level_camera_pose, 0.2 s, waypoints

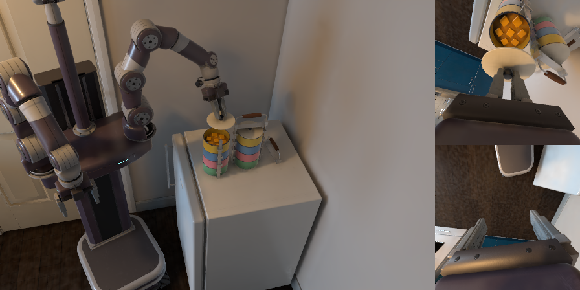R -406 1020 751, 0 100 0, 84 0 54, 94. L 52 979 1187, 27 88 -38, 82 0 57, 20. Base. Camera 1303, 3 70 72, 100 -4 0
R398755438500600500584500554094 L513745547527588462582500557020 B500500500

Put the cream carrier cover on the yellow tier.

L510756548525589461584500554000
